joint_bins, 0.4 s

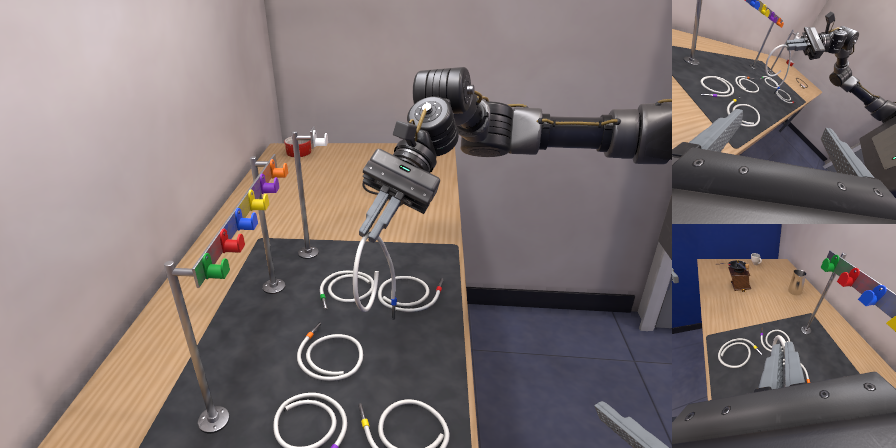R joints 86 12 -53 86 -66 -16 -112, 644 75 244, 43 74 -52, 90 -28 35, 5. L joints -18 74 38 116 -48 42 -90, 431 386 194, 41 -88 -22, -82 -47 34, 110. Torso joints 638. Camera 557 717 635, 18 -85 -50, -98 -17 -7

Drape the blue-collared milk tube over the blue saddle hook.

148 113 121 78 155 127 87 1 128 128 128 128 128 128 128 255 128
